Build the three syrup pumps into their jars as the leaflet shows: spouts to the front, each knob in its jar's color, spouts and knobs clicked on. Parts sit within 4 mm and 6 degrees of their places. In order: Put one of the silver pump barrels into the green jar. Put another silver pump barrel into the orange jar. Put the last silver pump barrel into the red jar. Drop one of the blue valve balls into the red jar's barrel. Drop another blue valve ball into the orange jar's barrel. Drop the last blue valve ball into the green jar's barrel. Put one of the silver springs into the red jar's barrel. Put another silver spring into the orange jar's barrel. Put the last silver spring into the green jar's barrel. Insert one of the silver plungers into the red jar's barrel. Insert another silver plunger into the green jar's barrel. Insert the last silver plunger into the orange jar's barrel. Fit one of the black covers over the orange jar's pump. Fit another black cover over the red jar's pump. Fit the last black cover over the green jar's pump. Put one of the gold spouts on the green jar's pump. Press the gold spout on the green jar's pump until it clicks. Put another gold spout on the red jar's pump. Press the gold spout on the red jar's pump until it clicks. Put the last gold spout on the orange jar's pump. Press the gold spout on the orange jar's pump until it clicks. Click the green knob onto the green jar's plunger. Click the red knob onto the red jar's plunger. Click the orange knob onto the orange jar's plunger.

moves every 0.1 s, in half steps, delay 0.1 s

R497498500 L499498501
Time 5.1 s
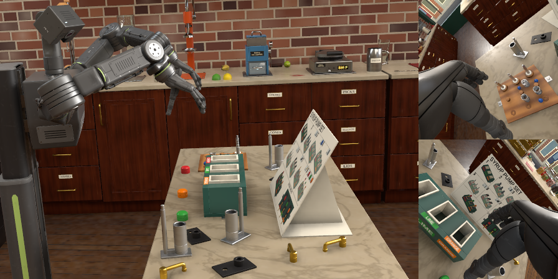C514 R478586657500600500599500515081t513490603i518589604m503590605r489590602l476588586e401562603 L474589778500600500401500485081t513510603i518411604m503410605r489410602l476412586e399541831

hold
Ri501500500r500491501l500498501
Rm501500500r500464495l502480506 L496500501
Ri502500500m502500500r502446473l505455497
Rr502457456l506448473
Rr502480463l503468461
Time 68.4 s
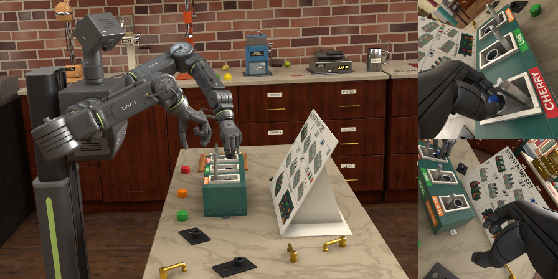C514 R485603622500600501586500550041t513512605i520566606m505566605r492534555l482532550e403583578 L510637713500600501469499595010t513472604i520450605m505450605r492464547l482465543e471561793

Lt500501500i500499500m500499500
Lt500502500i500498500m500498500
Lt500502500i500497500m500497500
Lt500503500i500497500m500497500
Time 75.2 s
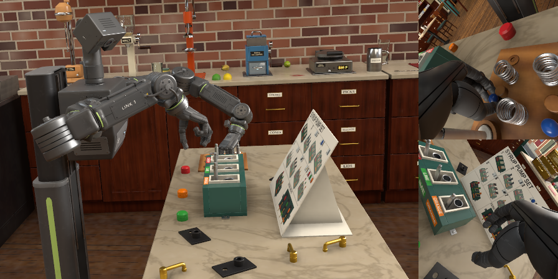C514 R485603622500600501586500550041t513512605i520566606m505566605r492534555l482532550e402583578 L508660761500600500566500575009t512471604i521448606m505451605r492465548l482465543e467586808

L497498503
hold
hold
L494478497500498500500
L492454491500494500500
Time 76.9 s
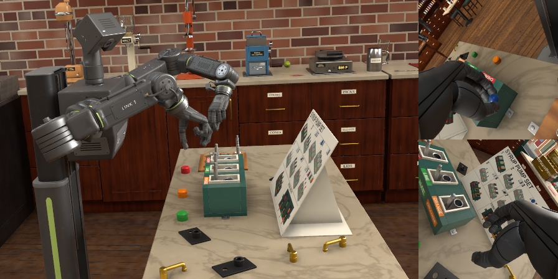C514 R485603622500600501586500550041t513512605i520566606m505566605r492534555l482532550e403583578 L500620745500600500541500591009t513471604i520448605m505451605r491464547l482465543e458567814

hold
Ll500501501
B501497500
B505489500
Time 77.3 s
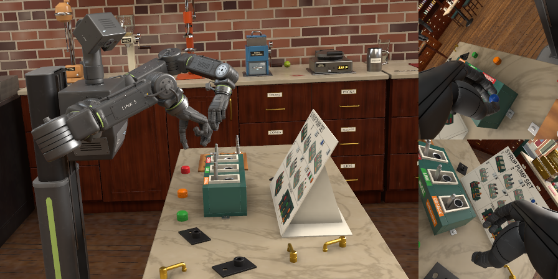C514 R485602622500600501586500550041t513512605i520566606m505566605r492534555l482532550e403583578 L500620745500600500541500591009t513471605i520448606m505451605r491464548l482466544e458567814

B511477500
B516465500
B520455499
L500498492 B523447499
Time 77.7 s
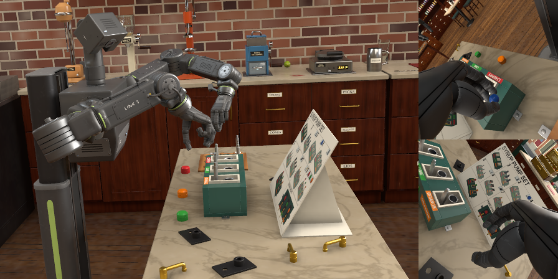C514 R488602615500600500586500550041t513512605i520566606m505566605r492534555l482532550e407583569 L504620737500600500541500591009t513471605i520448606m505451605r491464548l482466544e462567805

B526442499
B526441500
B526443500
B524447500
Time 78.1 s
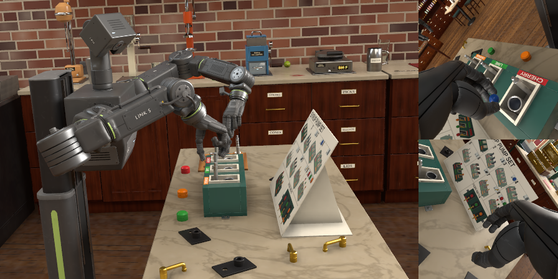C514 R498603589500600501587500550041t513512605i520566606m505566605r492534555l482532550e416583545 L514620712500600500541500591009t513471605i520448606m505451605r491464548l482466544e472567781

B521453499
B516463499
B512474500
B506486500
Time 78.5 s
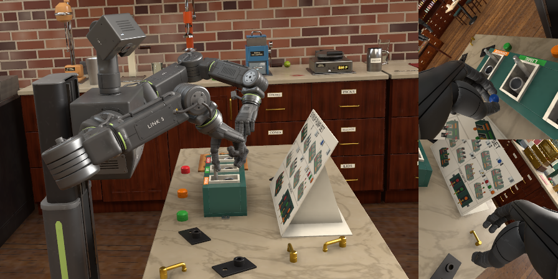C514 R507603568500600501587500550041t513512605i520566606m505566605r492534555l482532550e424583525 L522620691500600501541499591009t513471605i520448606m505451605r491464548l482466544e480567761

hold
hold
hold
hold
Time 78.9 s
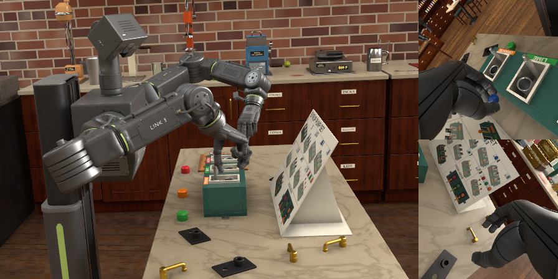C514 R508602566500600500587500550041t513512605i520566606m505566605r492534555l482532550e426583521 L523620689500600500541500591009t513471605i520448606m505451605r491464548l482466544e481567758

hold
hold
Lt500494498r500501501
hold
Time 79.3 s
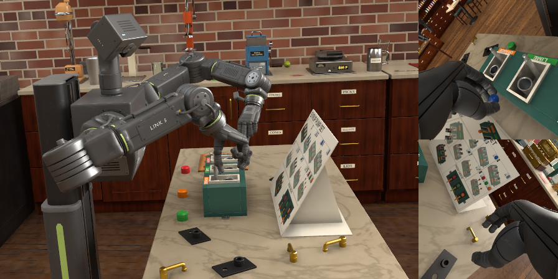C514 R508603565500600501587500550041t513512605i520566606m505566605r492534555l482532550e426583521 L524620688500600500541500591009t513471605i520448606m505451605r491464548l482466544e482567757

hold
hold
L490508484500490500500
L479518464500480500500
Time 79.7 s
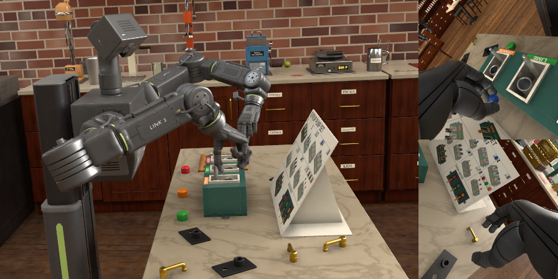C514 R508602566500600500587500550041t513512605i520566606m505566605r492534555l482532550e425583521 L524620688500600500541500591009t512471604i520448606m505451605r491465549l482466544e481567757

L467532443500468500500
L460542427500460500500e506504497
L455546416499454499500t501493498m500502499r500499499
L454548411499452499500t501492498i499506498
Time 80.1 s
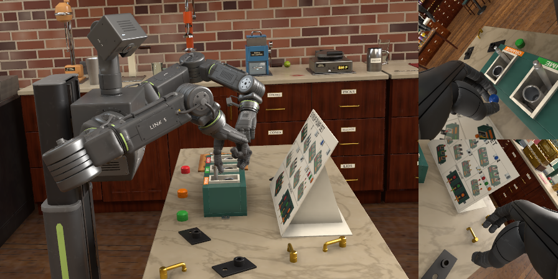C514 R508602566500600500587500550041t513512605i520566606m505566605r492534555l482532550e426583521 L520624680500600501527499596009t512471604i520448606m505451605r491465549l482466544e482567757

L452548410497450500500r500499498l500499499
L455548413497452500500e531464448
L459540426497458500500e529466447
L466530441496468499500e525474451
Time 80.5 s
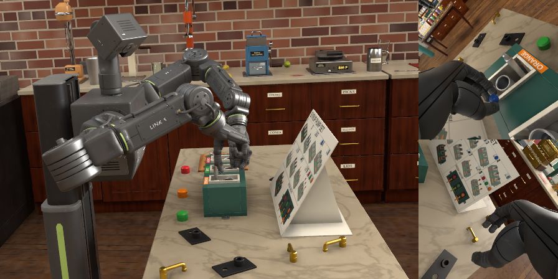C514 R508603566500600500587500550041t513512605i520566606m505566605r492534555l482532550e426583521 L512634664500600502496498600009t512471605i520449606m505451605r491464548l481465543e487561749

L477518464
hold
Lt502493498i499505498
Lt502494498i499504498m500501499l501500500
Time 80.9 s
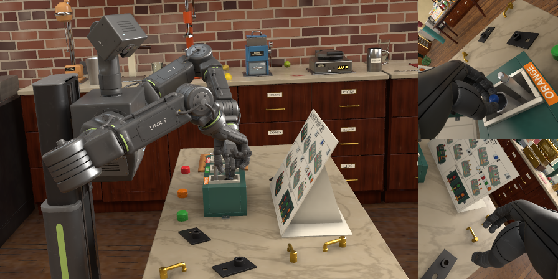C514 R508603565500600501587500550041t513512605i520566606m505566605r492534555l482532550e426583521 L508637658500600500486500599009t512471605i520449606m505451605r491464547l481465543e489559745

Lr500500501l501500501
Lt501494498
Lt500497499i500503499m500501500
Lt499500500i500501500m500500501r500500499l500500499e501508504
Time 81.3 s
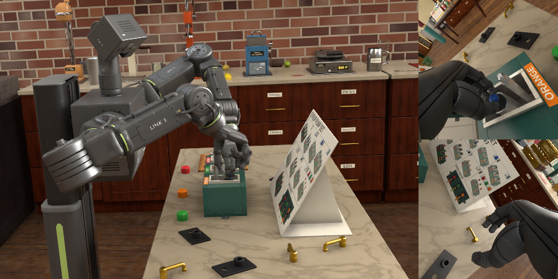C514 R508603566500600501587500550041t513512605i520566606m505566605r492534555l482532550e426583521 L508637658500600500486500599009t513471604i520448605m505451605r491464548l482465544e489559745

Lt500501500i500499500m500499500
Lt500502500i500498500m500498500
L499498501t500502500i500498500m500497500
Lt500503500i500497500m500497500
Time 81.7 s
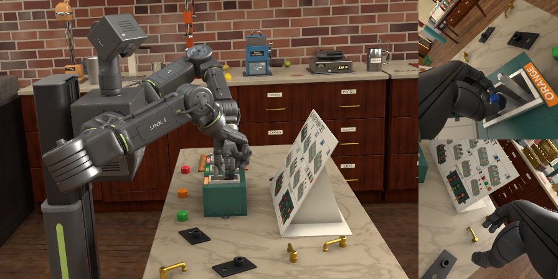C514 R508603566500600501587500550041t513512605i520566606m505566605r492534555l482532550e426583521 L508637658500600500486500599012t512473604i520447605m505450605r492464548l482465543e489560745

Lt500505500i500497500m500495500r500500501l500501501
Lr500503503l500502504
Lr500502505l500501503
Lr500501503
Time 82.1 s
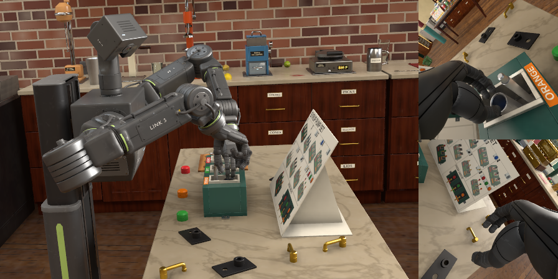C514 R508603565500600501587500550041t513512605i520566606m505566605r492534555l482532550e426583521 L508637658500600500486500599021t512477604i520444605m505445605r492465549l482466544e489560745

Lr500500502l501500501
Lr500500502l500500501
Ll500500501
Lr500500502l500500501
Lr500500502l500500501
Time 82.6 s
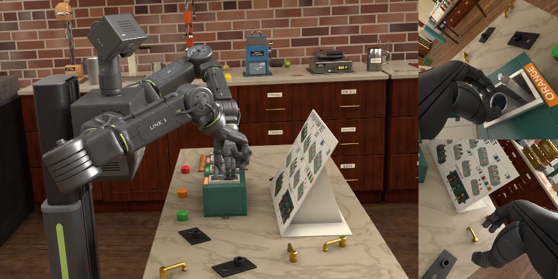C514 R508603566500600501587500550041t513512605i520566606m505566605r492534555l482532550e426583521 L508637658500600500486500599022t512478604i520443605m505444605r492466554l482467547e489560745

Ll500500501
L497496503t500501500i500499500m500498500l500500501
L497478503500498500500r500500501l501501502
L497456508500496500500
L498434535500482500500
L499424568500464500500e428494575
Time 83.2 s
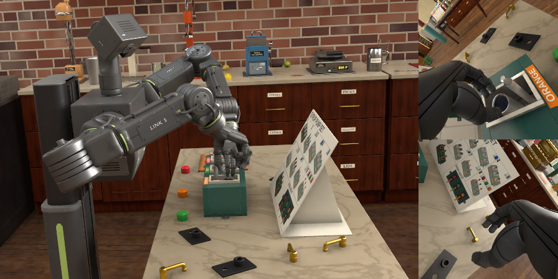C514 R508603565500600501587500550041t513512605i520566606m505566605r492534555l482532550e426583521 L508634658500600500485500599024t512479604i520442605m505442605r492466556l482467550e488559746

L498434605500446500500e403518601
L498454627500434500500e390558617
L499474640500428500500e382580611
L500488644501424501500
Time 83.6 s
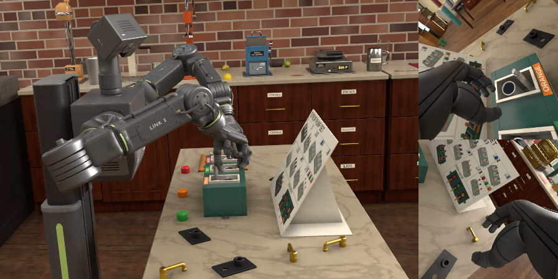C514 R508602565500600501587500550041t513512605i520566606m505566605r492534555l482532550e425583521 L509623672500600500461501592025t512479604i520442605m505442605r492466556l482468550e474561761

L500496644501422501500
L500502644501422501500
L499504646503422500500
L500506647503422500500
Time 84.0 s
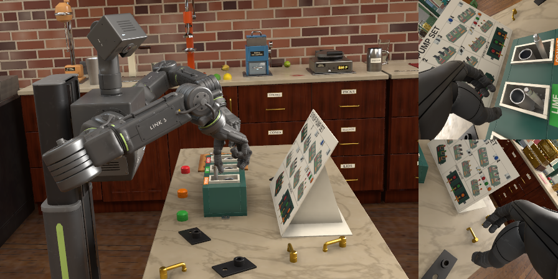C514 R508602566500600501587500550041t513512605i520566606m505566605r492534555l482532550e426583521 L509622696500600499426501567025t512479604i520442605m505442605r492466556l482468550e453577776

L500506647503422500500
L499506646501422501500
L499506646501422501500e419554500
L497506647504420501500e426530499
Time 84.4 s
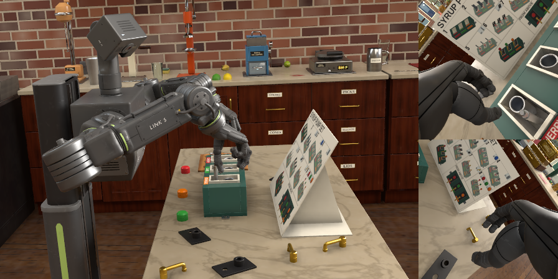C514 R508602566500600501587500550041t513512605i520566606m505566605r492534555l482532550e426583521 L510623722500600499403501523025t512479604i520442605m505442605r492466556l482468550e432595780

L499506648504420501500e438506496
L497506647504422501500e451494495
L499508643503424500500e458484496
L499514640503426500500e468476498
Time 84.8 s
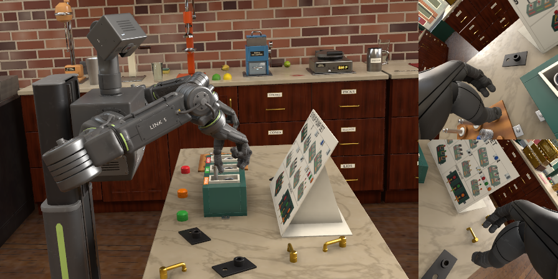C514 R508602566500600501587500550041t513512605i520566606m505566605r492534555l482532550e426583521 L510624743500600499401500485025t512479604i520442605m505442605r492466556l482468550e424596780

L499520632503430500500e477468500
L499530626503434500500e484464501
L499542612503440500500e497466503
L498556599503448500500e504470501
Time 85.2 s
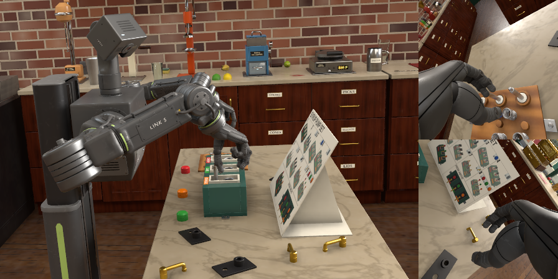C514 R508602566500600500587500550041t513512605i520566606m505566605r492534555l482532550e426583521 L510627765500600499415499447025t512479604i520442605m505442605r492466556l482468550e419592779

L500570575503460500500e510478499
L498580552503472500500e513488502
L498578530503484500500
L497566514
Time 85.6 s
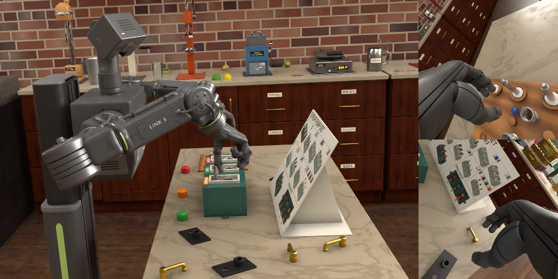C514 R508603566500600500587500550041t513512605i520566606m505566605r492534555l482532550e426583521 L510637779500600499431499427025t512479604i520442605m505442605r492466556l482468550e420588779

L497542503
hold
hold
hold
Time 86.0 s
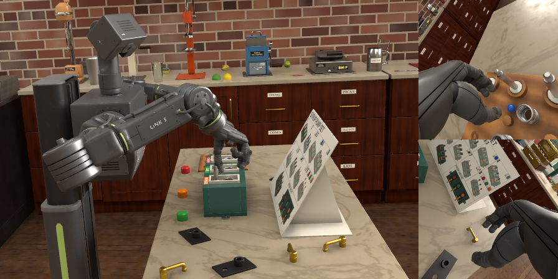C514 R508602566500600500587500550041t513512605i520566606m505566605r492534555l482532550e426583521 L510646781500600500434500425025t512479604i520442605m505442605r492466556l482468550e421588780

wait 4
L499498499
hold
hold
L499514499499492499500
L499532496499486499500
L499552496499484499500
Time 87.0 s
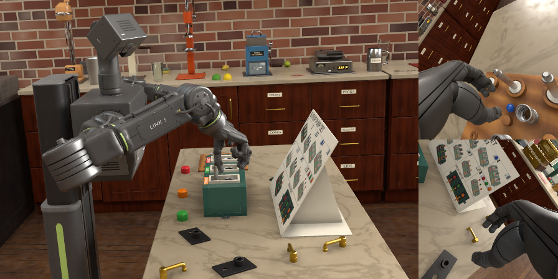C514 R508602566500600500587500550041t513512605i520566606m505566605r492534555l482532550e426583521 L510646780500600500434500425025t512479604i520442605m505442605r492466556l482468550e422588780

L499562496500488500500
L499560499500492500500
L499550499
L499532499
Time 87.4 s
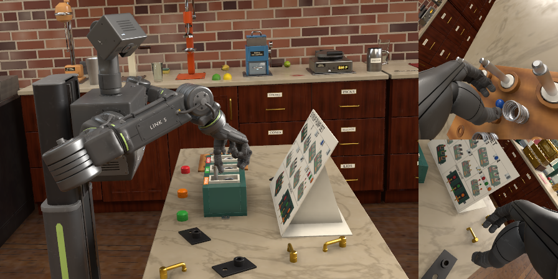C514 R508602566500600500587500550041t513512605i520566606m505566605r492534555l482532550e426583521 L510656780500600500440500420025t512479604i520442605m505442605r492466556l482468550e426589780

hold
hold
hold
hold
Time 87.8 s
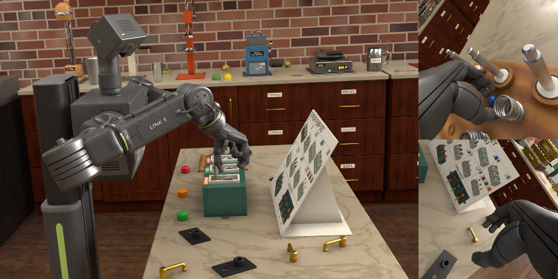C514 R508602566500600500587500550041t513512605i520566606m505566605r492534555l482532550e426583521 L510660780500600500441500419025t512479604i520442605m505442605r492466556l482468550e428589780

Lt501495500i500505500m500505500
hold
Lt500495500i500505500m500505500
Lt500496500i500505500m500505500
Lt500496500i500505500m500505500
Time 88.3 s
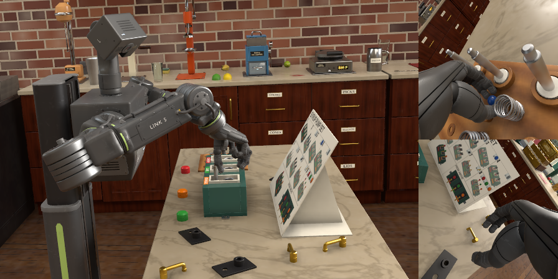C514 R508602566500600500587500550041t513512605i520566606m505566605r492534555l482532550e426583521 L510660780500600500441500419015t513475604i520447605m505446605r492466556l482468550e428589780

L497498500t500496500i500505500m500505500
Lt500501500i500506500m500500499
Lt500497499i499502499m500502499
Lt501491497i499502498m500504498r500500498l500499499
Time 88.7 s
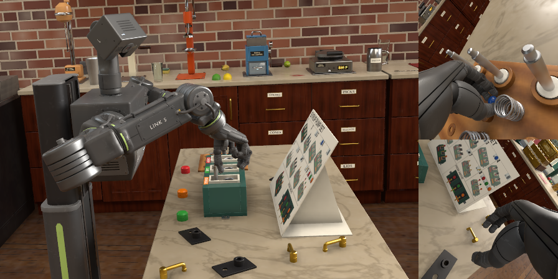C514 R508602566500600500587500550041t513512605i520566606m505566605r492534555l482532550e426583521 L510660780500600500441500419011t512474605i521452606m505449606r492466556l482468550e427589780

Lt501489497l500500498
Lt501492498r500500497
Ll500500498
Li499503499r500500498l501500498
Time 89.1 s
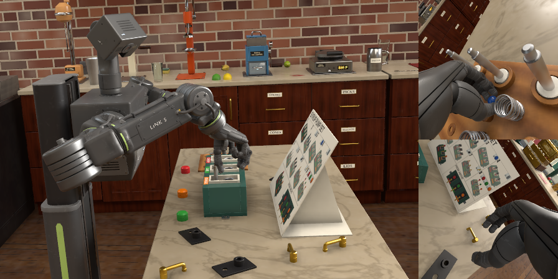C514 R508602566500600500587500550041t513512605i520566606m505566605r492534555l482532550e426583521 L510660780500600500441500419010t513472604i520451605m506449605r492466554l482467548e427589780

Lr500500498
Lm499505498r500500498l500499498
Lr500500498
L499494501t500492498r500499498
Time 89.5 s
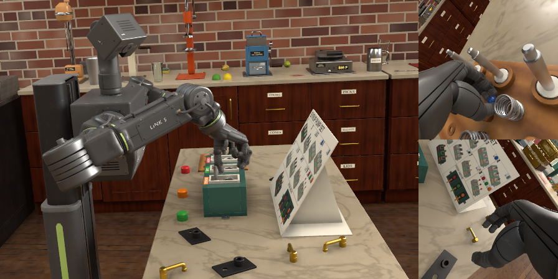C514 R508602566500600500587500550041t513512605i520566606m505566605r492534555l482532550e426583521 L510660780500600500441500419010t513473604i520451605m505450605r492467551l482466545e427589780

L497476500l500499499
L497452497500502500500r500499499l500499499
L498422480500512500500r500499499
L499400462500524500500i500504499r500499499
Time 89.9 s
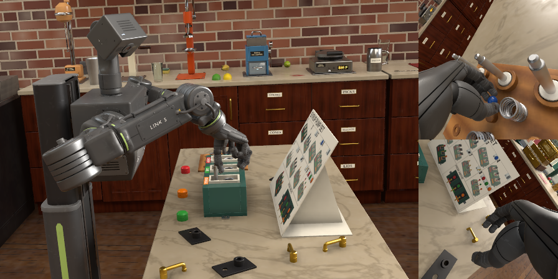C514 R508602566500600500587500550041t513512605i520566606m505566605r492534555l482532550e426583521 L510654779500600500440500420009t513472605i520451605m505450605r492465549l482465544e425588780

L498396432500542500500t500491497m500505498r500499499l500500499e465498498
L496406407500558500500r500499498e470502495
L496426387500568500500
L497442375500576500500
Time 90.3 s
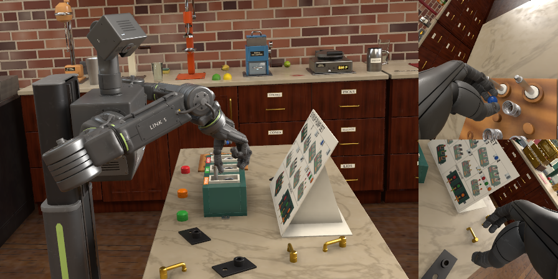C514 R508602566500600500587500550041t513512605i520566606m505566605r492534555l482532550e426583521 L510639768500600500423500436009t513472604i521452605m505450605r492464548l482465543e421588780

L497458373500578500500
L495466371500580500500
L495472371499580501500
L497476370499580501500
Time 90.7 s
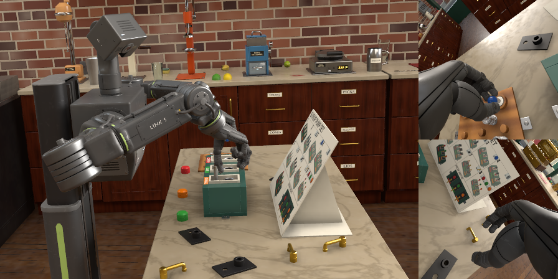C514 R508602566500600500587500550041t513512605i520566606m505566605r492534555l482532550e426583521 L510632748500600501403500475009t513472604i521452605m505450605r492464547l482465543e421588780

L497478370497580500500
L497480370497580500500
L497480370497580500500
L497482370499580501500
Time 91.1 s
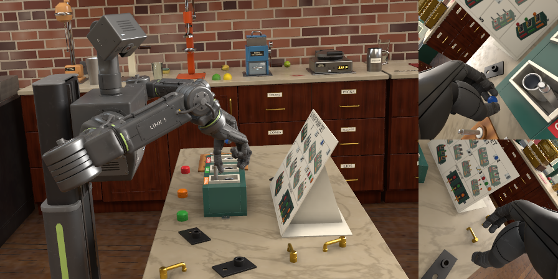C514 R508602566500600500587500550041t513512605i520566606m505566605r492534555l482532550e426583521 L509628724500600501403500525009t513472604i521452605m505450605r492464547l482465543e431588780

L497484370499580501500
L495488371497580500500m500506497
Re499500501 L497496373497578500500e612502478
L497506378497574500500
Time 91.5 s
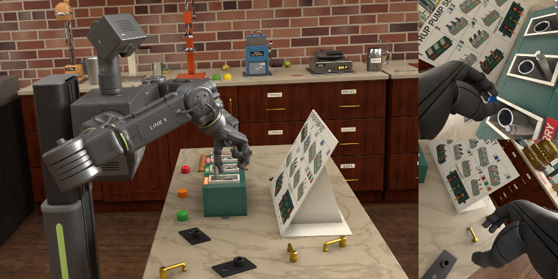C514 R508602566500600500587500550041t513512605i520566606m505566605r492534555l482532550e426583521 L509626705500600501421499561009t513472604i521452605m505450605r492464547l482465543e444588779

L496526392499566499500
L496546409499556499500
L495556441497538500500
L498556469
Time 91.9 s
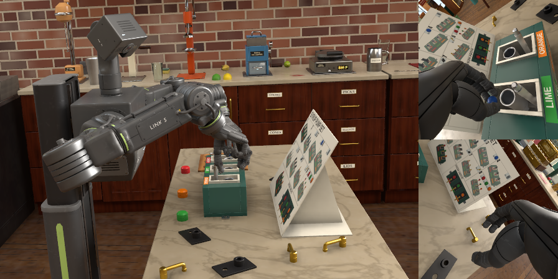C514 R508603566500600500587500550041t513512605i520566606m505566605r492534555l482532550e426583521 L509631688500600501448499585009t513472604i521452605m505450605r492464547l482465543e461589774

L497540489
L497522497500502500500
hold
hold
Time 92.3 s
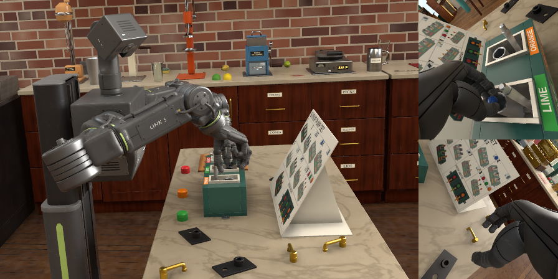C514 R508602566500600500587500550041t513512605i520566606m505566605r492534555l482532550e426583521 L509637685500600500453500588009t513472604i521452605m505450605r492464547l482465543e465592773

hold
Lt499493498i499502499m500504498
Lt500498500i500501500m500502500
Lt500501500i500499500m500499500
Lt500501500i500499500m500499500
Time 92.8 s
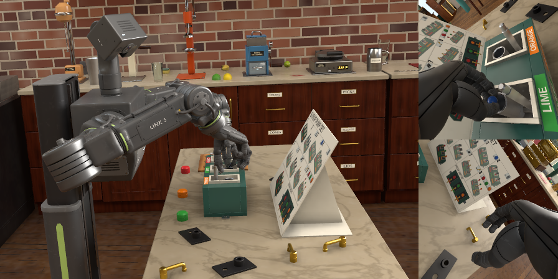C514 R508602566500600500587500550041t513512605i520566606m505566605r492534555l482532550e426583521 L509637685500600500453500588009t512473604i520452605m505449605r492464547l482465543e465592772

Lt500502500i500498500m500498500
Lt500502500i500497500m500498500
Lt500504500i500494500m500496500r500501501l500500501
Lt500503500i500494500m500496500r500501504l500501503
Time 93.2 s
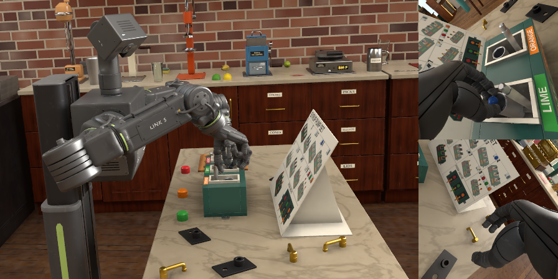C514 R508602566500600500587500550041t513512605i520566606m505566605r492534555l482532550e426583521 L509637685500600500453500588014t512475605i521450605m505447606r492464547l482465543e465592772

Lr500501503
Lr500501506l501502503
Ll501501503
Lr500501504
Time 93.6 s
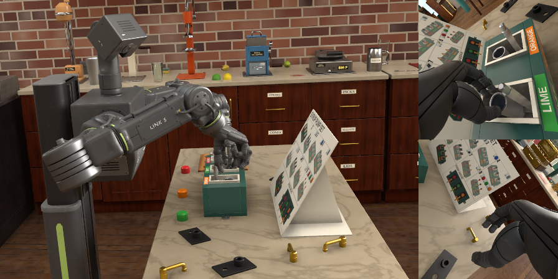C514 R508602566500600500587500550041t513512605i520566606m505566605r492534555l482532550e426583521 L509637685500600500453500588021t512478605i521444605m505444606r492466551l482467546e465592772

Li499500500
Ll500500501
Ll500500501
Ll500500501
Ll500500501
L499486501t500505500i500494500m500495500
L499466501t500507500i500493500m500493500
